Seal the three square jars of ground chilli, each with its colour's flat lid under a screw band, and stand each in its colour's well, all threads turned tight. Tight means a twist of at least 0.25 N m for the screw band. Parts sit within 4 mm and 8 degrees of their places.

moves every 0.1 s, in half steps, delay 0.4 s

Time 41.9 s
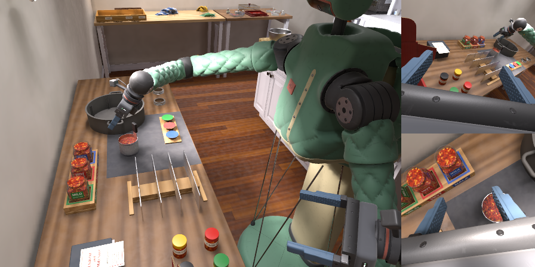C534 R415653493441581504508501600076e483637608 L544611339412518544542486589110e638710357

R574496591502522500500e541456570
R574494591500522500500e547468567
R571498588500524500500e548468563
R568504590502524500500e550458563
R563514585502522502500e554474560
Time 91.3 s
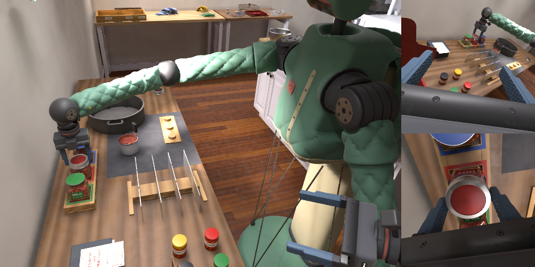C534 R387675455500600501594500533069e465624554 L544611339412518544542486589110e638710357

hold
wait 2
R501482506500498500500
R500466516500494500500
R496460544498486500500
R494462576498476500507
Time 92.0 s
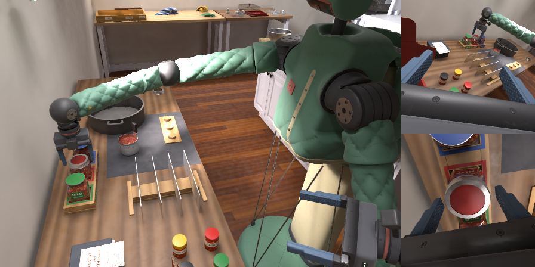C534 R387675455500600501594499533085e465624555 L544611339412518544542486589110e638710357

R490472600500468500500
R489484610500462500500
R488492613500460500500
R489494610500462500500
R489494611500462500500
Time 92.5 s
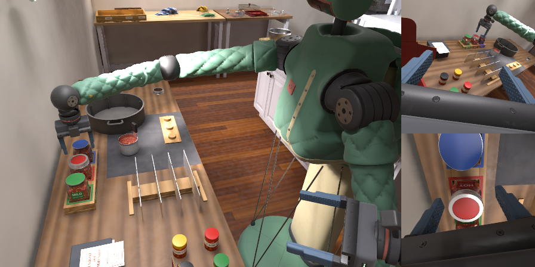C534 R386667466500600500589500546087e465621563 L544611339412518544542486589110e638710357

R491494610500462498500
R488496613500462498500
R488496613500462500500
R489496610500462500500
R488496613500462500500
